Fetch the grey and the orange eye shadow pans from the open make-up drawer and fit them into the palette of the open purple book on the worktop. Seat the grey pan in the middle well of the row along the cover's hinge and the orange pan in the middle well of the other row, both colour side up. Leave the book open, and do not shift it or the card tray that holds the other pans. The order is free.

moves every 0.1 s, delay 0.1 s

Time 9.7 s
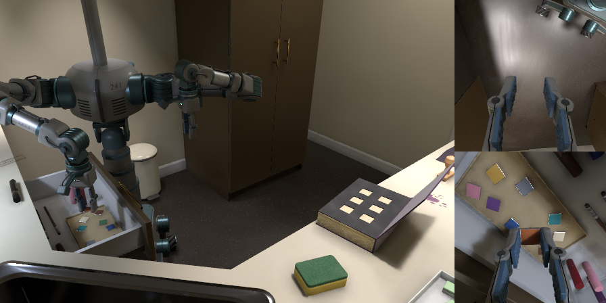C526 R388650470500600499400500506025e318568491 L462620533499600501453499588036e518593584

R465457514501495501500 L461510460
R462461514501494501500 L459511458
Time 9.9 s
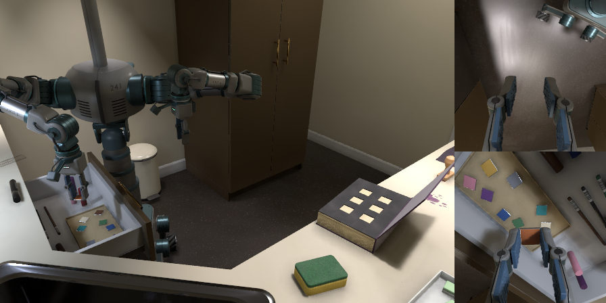C526 R382640472500600500400500503025e310561494 L456622526499600500453499588036e517589577

R460465514501495500500 L463511462
R458466516501495500500e460487519 L465510464
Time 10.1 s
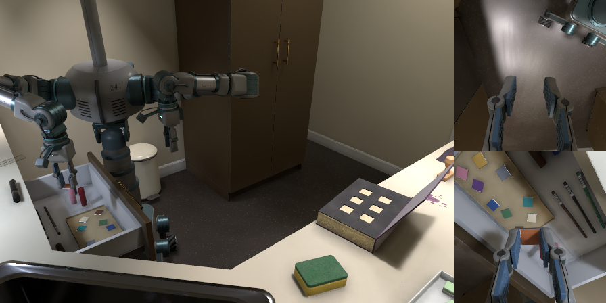C526 R371630476501600500400501498025e296556500 L445626514501600501453499588036e511583557

R457467518501494501500e461489521 L466510465
R456469518501494501500e460493522 L466511465
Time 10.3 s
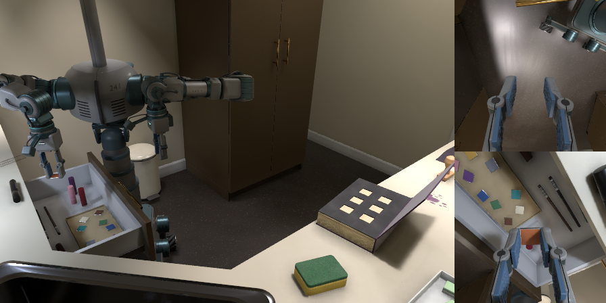C526 R362623480501600500400501493025e286553505 L437628506500600501453500588036e505583547

R456472517501494501500 L466511465
R457474517501495501500 L465511464
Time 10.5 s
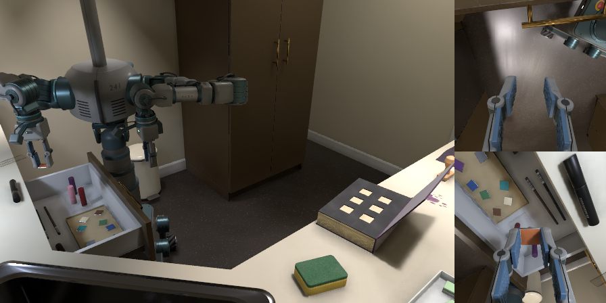C526 R355618483501600500401501490025e282552508 L432630501500600501453500588036e502583542

R461477516501497501500 L465512464e468503464
R467480513500498501500 L466512464e465502466
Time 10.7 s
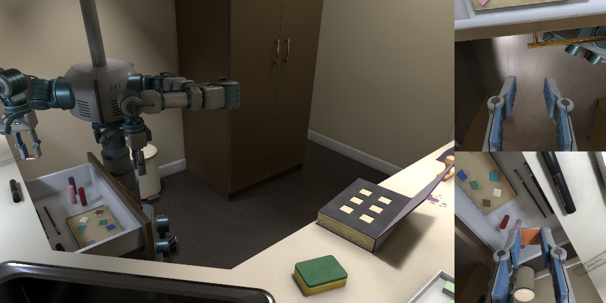C526 R346613486501600500401501486025e273552514 L424633493500600501453499588036e496584533

R477486510 L467513464
R486491506501499501500 L467516465499500501500
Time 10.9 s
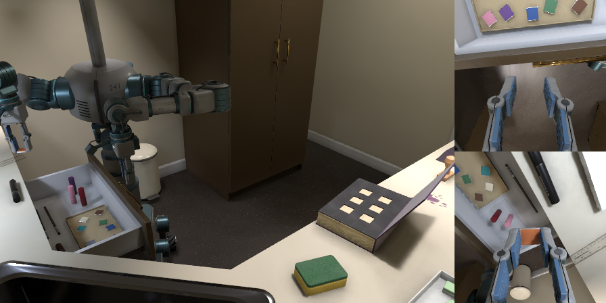C526 R338609489501600500401501485025e264554520 L414637483501600501453500588036e484584522

L468518466
L470520467
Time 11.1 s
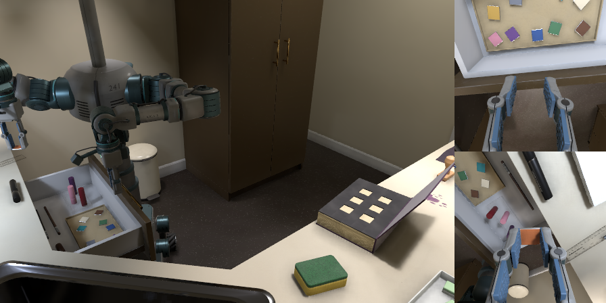C526 R336608489500600501401500484025e263554521 L407641475501600501453499588036e475587517

L471523468
L473527471
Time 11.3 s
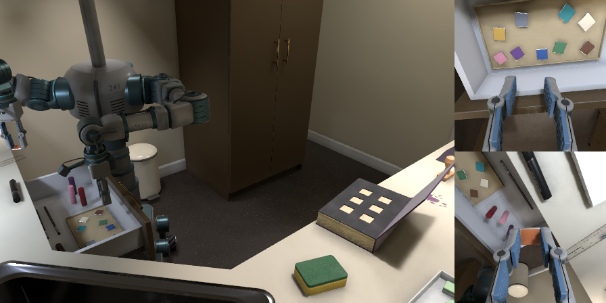C526 R336608489500600501401500484025e263554521 L402645469501600501453499588036e471588514

L477532475e466517486
R501498502 L482534480
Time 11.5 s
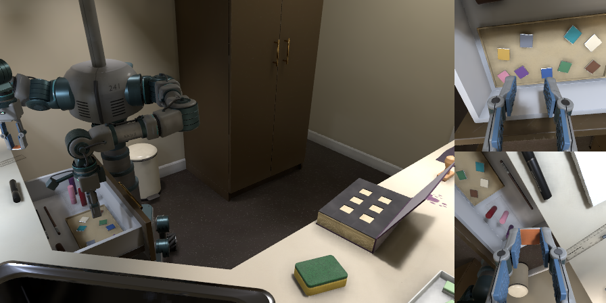C526 R336608489500600501401500484025e263554521 L396652463501600501453499588036e463592510

L490531488
L497527496
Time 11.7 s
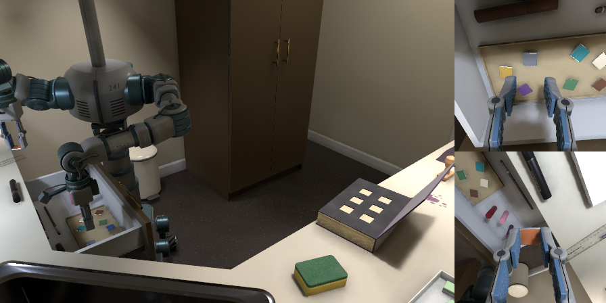C526 R336608489500600501401500484025e263554521 L392660459501600501453499588036e456596508

L501519499
L501511501
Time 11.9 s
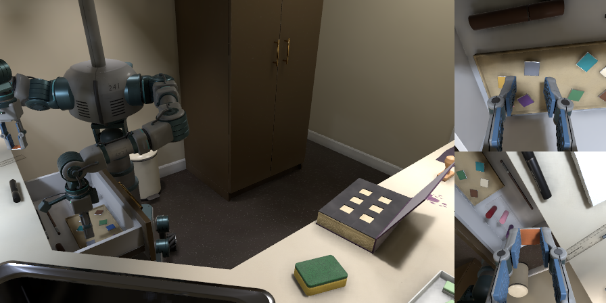C526 R336608489500600501401500484025e263554521 L391666458500600500453500588036e454601507

hold
hold
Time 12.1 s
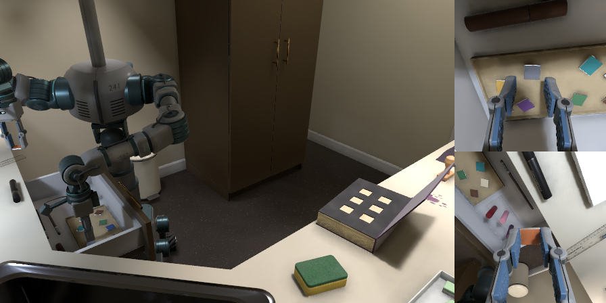C526 R337608490500600501401500484025e263554521 L391668458500600500453500588036e454601507

hold
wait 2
R502499501 L502499501
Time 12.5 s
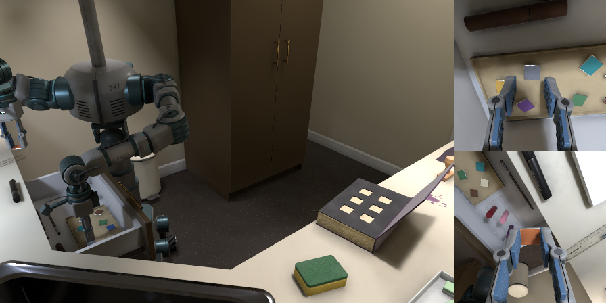C526 R337608490500600501401500484025e263554521 L391667458500600500453500588036e454601507

hold
L502498501
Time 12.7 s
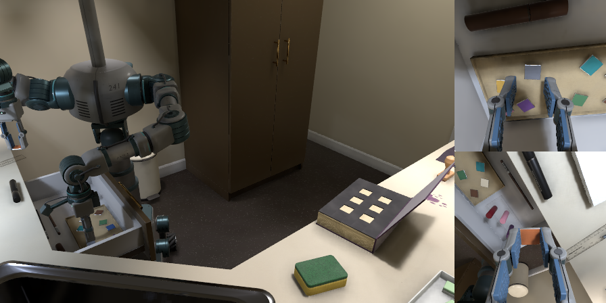C526 R337608489500600501401500484025e264554520 L392668458500600500453500588036e455601508

R501498502
hold
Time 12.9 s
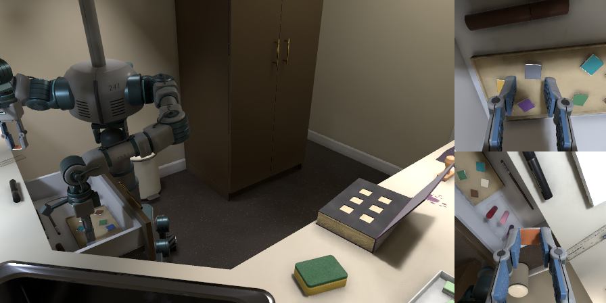C526 R337608490500600501401500484025e263554521 L392667458500600500453500588036e455601508

L501499501500500500495
L500503502
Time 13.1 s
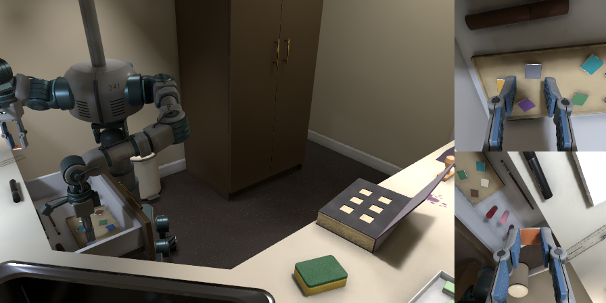C526 R337608490500600501401500484025e263554521 L392667458500600500453500588035e455601508

L498509503
L498513503499499500500
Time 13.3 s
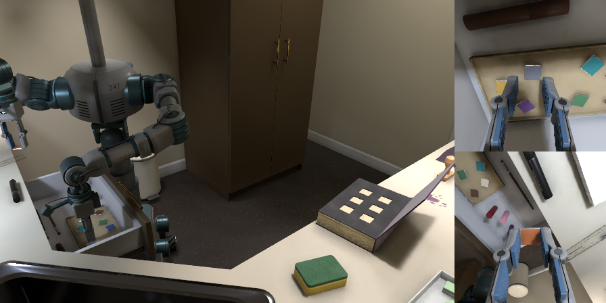C526 R337608490500600501401500484025e263554521 L392669458500600500453500588031e455602508

L498516502499499499500
L499514502
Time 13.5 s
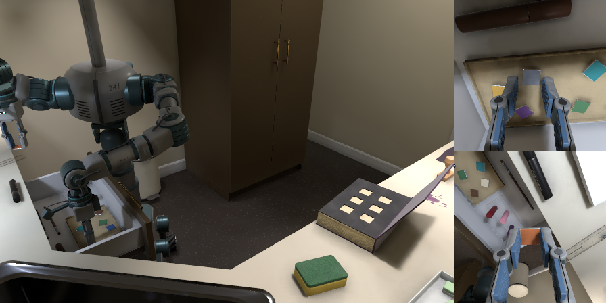C526 R337608490500600501401500484025e263554521 L391674458501600499452501588031e453605507

L500509502
L501504502
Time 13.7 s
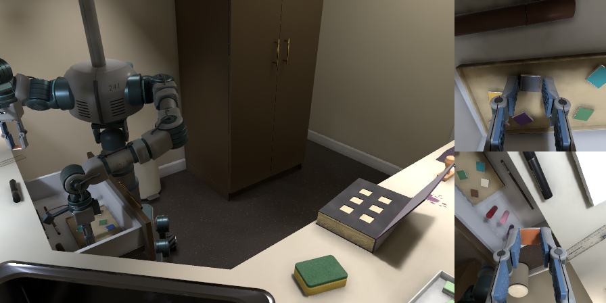C526 R337608490500600501401500484025e263554521 L391676459501600500452501588031e453606508

hold
hold
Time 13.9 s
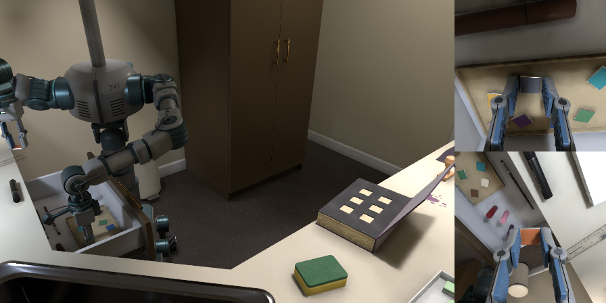C526 R337608490500600501401500484025e263554521 L391676459501600499452501588031e453606508

L501499501
L501498501500500500491
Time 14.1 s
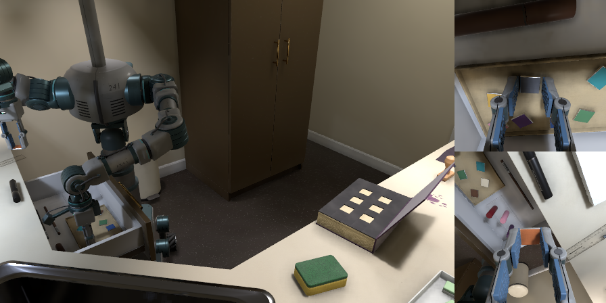C526 R337608490500600501401500484025e263554521 L391676459501600499452501588031e453606508

hold
hold
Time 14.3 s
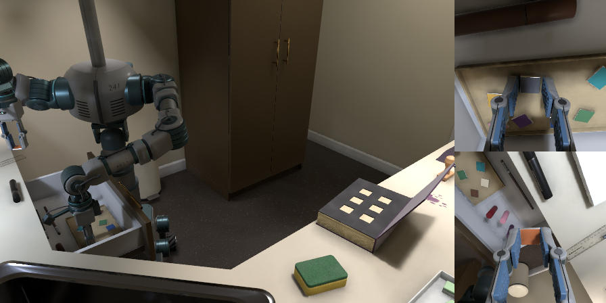C526 R337608490500600501401500484025e263554521 L391676459501600500452501588026e453606508

hold
L501497501
L501492501499500500495e499494499
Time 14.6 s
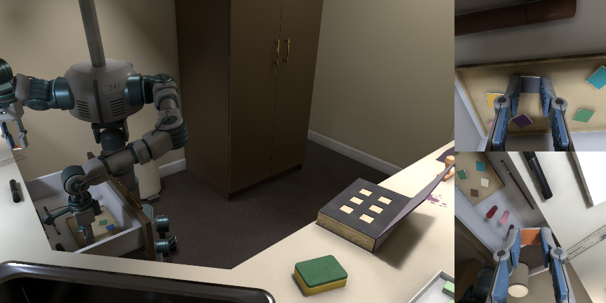C526 R337608490500600501401500484025e263554521 L391676459501600499452501588025e453606508

L500485501500500500490
L500473501
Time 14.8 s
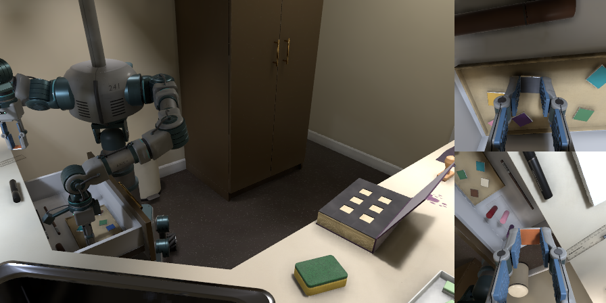C526 R337608490500600501401500484025e263554521 L391674459501600499452502588025e453603507

L502462502
L506453506
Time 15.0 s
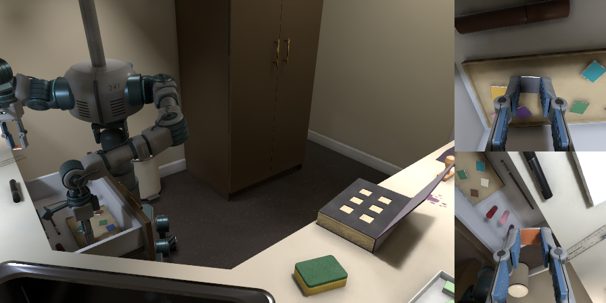C526 R337608490500600501401500484025e263554521 L391667459501600499452501588025e455600507

L510450511500498500500e515474505
L516452516500493500500e519473507
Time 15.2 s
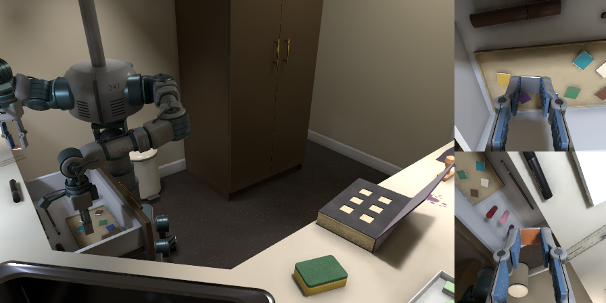C526 R337608490500600501401500484025e263554521 L392660460501600499452501588025e456597508

L519458520501487500500e523478510
L520465520501484500500
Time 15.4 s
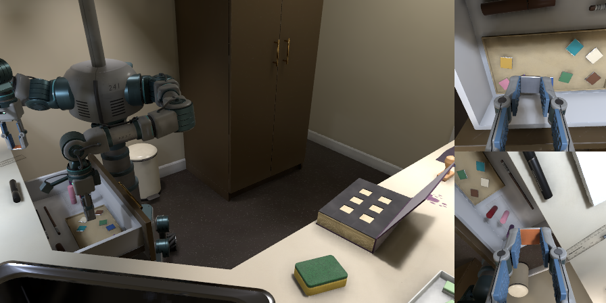C526 R337608490500600501401500484025e263554521 L395649463501600498448502585025e461591509

L520472519501482500500
L519476519501481500500
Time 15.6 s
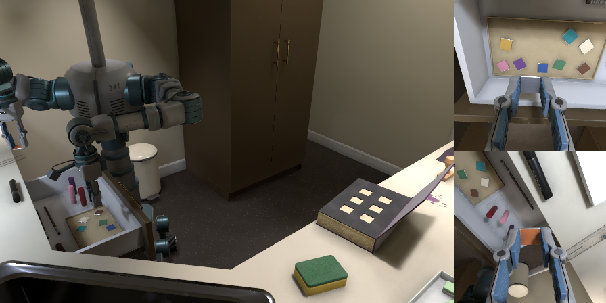C526 R337608490500600501401500484025e263554521 L399641467501600498438502578025e466586512

L520477520501481500500
L521478521501481500500
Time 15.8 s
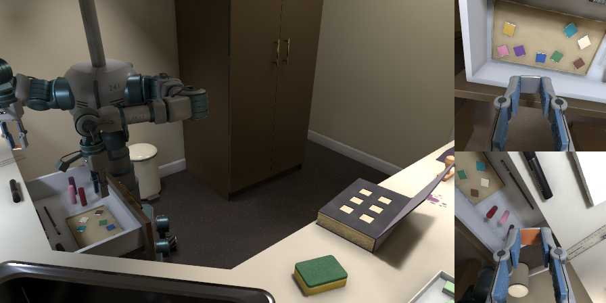C526 R337608490500600501401500484025e263554521 L403636471501600498427501568025e471584515

L521479521501481500500
Re500501498 L522480522501481500500e520489516
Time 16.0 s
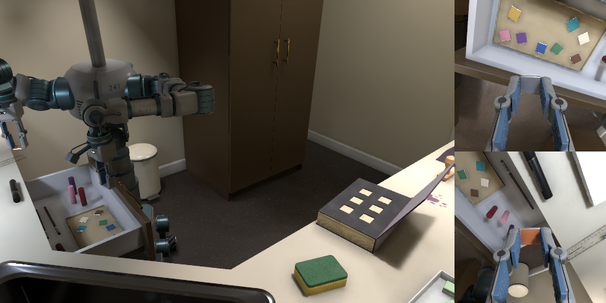C526 R337608490500600501401500484025e263554521 L408631475500600498418501557025e476581518

L522481522501481500500e521488518
L522482523501481501500
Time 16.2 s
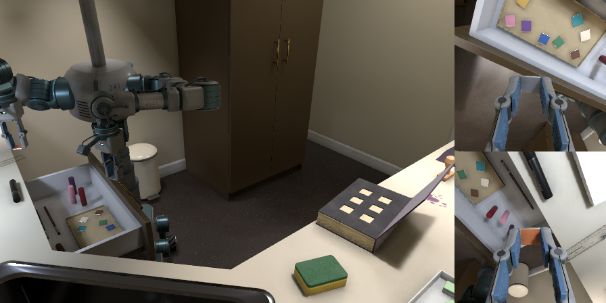C526 R337608490500600501401500484025e263554520 L413626481501600499409501542025e483577524

L522483523501482501500
L523482522501482500500
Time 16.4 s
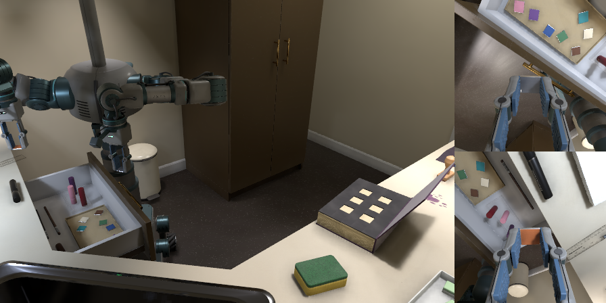C526 R337608490500600501401500484025e263554520 L417623485500600499405500532025e486577526

L523483523501481500500
L523483524501481500500
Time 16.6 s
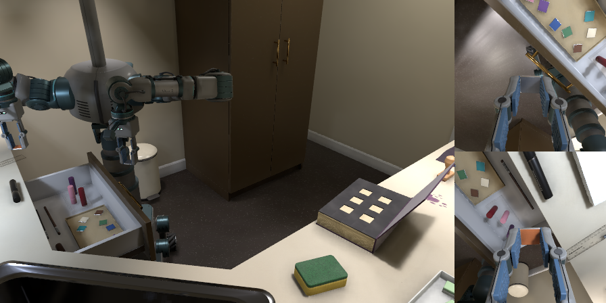C526 R337608490500600501401500484025e263554520 L422620489500600499402500518025e491575531

L524483524501482500500
L525482525501484500500
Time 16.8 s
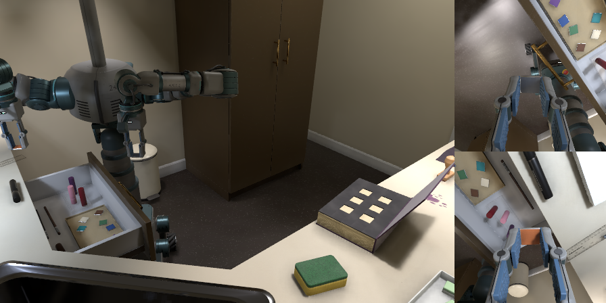C526 R337608490500600501401500484025e263554520 L428615496500600499400500501025e497573539

L525482525501488500500
L520486520501493500500
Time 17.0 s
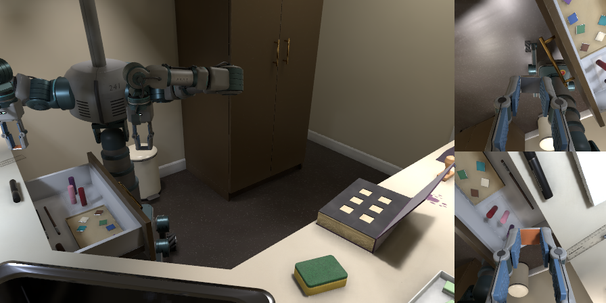C526 R337608490500600501401500484025e263554520 L432612500499600499400499492025e500573542

L513490513
L506495507
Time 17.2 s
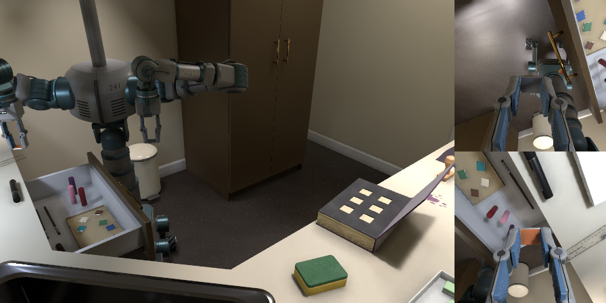C526 R337608490500600501401500484025e263554520 L438609505499600499401499486025e504573548

hold
hold
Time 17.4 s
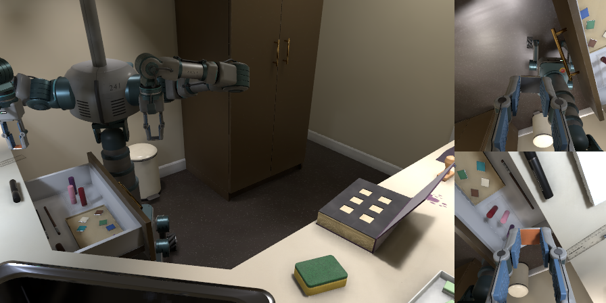C526 R337608490500600501401500484025e263554520 L439608506499600500401499486025e504573549

hold
hold
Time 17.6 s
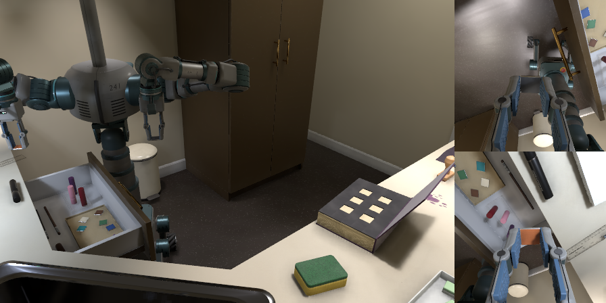C526 R337608490500600501401500484025e263554520 L439608506499600500401499486025e504573549

L499498501
hold
L499499501
L499499501
hold
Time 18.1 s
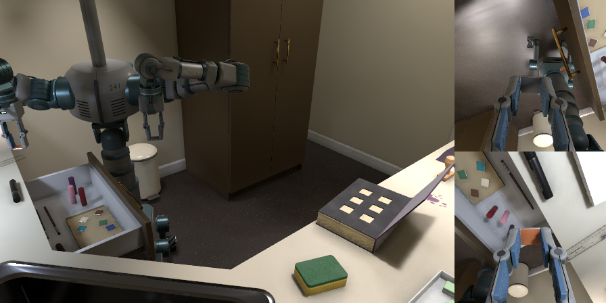C526 R337608490500600501401500484025e263554520 L438608506500600500401499486025e504573549

hold
B501501501
B506504505
